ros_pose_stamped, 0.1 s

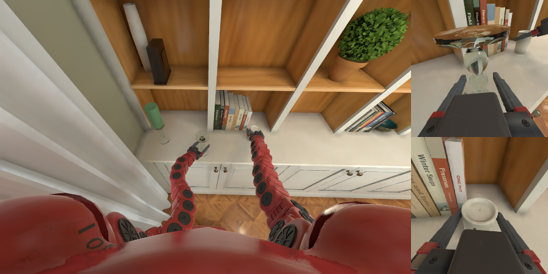R 804 -337 83, 88 -17 -45, -19 -98 -1, 80. L 678 28 85, 82 -48 -31, -50 -87 0, 64. Camera 159 1 864, 60 2 -80, 3 -100 0
right_pose: {position: {x: 0.8042, y: -0.3371, z: 0.0831}, orientation: {x: 0.848, y: -0.084, z: 0.522, w: 0.048}}
right_gripper: {position: 0.0800}
left_pose: {position: {x: 0.6781, y: 0.0280, z: 0.0853}, orientation: {x: 0.781, y: -0.209, z: 0.568, w: 0.152}}
left_gripper: {position: 0.0640}

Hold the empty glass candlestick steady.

right_pose: {position: {x: 0.8046, y: -0.3364, z: 0.0830}, orientation: {x: 0.848, y: -0.083, z: 0.522, w: 0.048}}
right_gripper: {position: 0.0760}
left_pose: {position: {x: 0.6778, y: 0.0282, z: 0.0858}, orientation: {x: 0.782, y: -0.209, z: 0.568, w: 0.152}}
left_gripper: {position: 0.0600}
